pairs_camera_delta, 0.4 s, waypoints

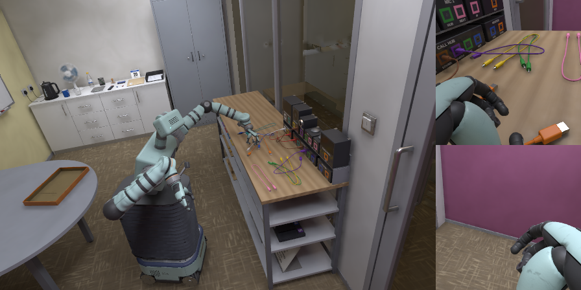R -105 251 1158, 63 68 37, -3 50 -87, 37, tips 12 5 95, 13 73 96, 5 37 62. L 235 2 1896, -18 98 -2, -86 -15 49, 15, tips 14 -20 90, 14 -59 92, 5 -37 62. Base. Camera 1013, -13 -86 -49

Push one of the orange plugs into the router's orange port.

R: position x=+0 y=+0 z=+0 thumb thumb_x=+0 thumb_y=+0 thumb_z=+0 index index_x=+0 index_y=+0 index_z=+0 middle middle_x=+0 middle_y=+0 middle_z=+0 | L: position x=-18 y=+61 z=-9 rotation rx=+0.1 ry=+1.4 rz=+0.4 grip=-1 thumb thumb_x=+1 thumb_y=+1 thumb_z=+0 index index_x=+0 index_y=+0 index_z=+0 middle middle_x=+0 middle_y=+0 middle_z=-1 | base forward=+0 left=+0 turn_left=+0.0
